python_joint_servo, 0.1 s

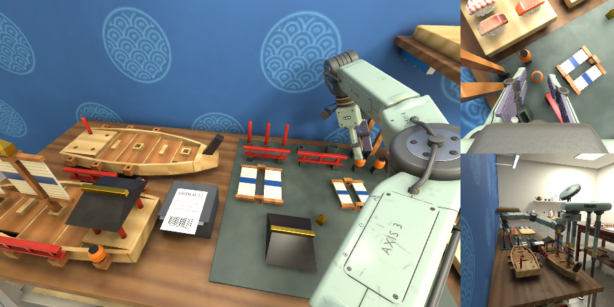R joints 22 109 -104 56 -90 110 -52, 858 -55 88, -9 -49 -87, -98 19 0, 40. Torso joints 620. Base. Head 29 40. Camera 230 40 499, 67 37 -65, 48 -88 0
arm.servo_j([0.382, 1.903, -1.809, 0.976, -1.568, 1.914, -0.900])
arm.gripper.move(0.040)
torso.move(0.620)
base.move(0.000, 0.000, 0.000)
head.move(0.501, 0.701)

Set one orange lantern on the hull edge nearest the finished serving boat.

arm.servo_j([0.383, 1.902, -1.810, 0.982, -1.570, 1.912, -0.896])
head.move(0.502, 0.700)
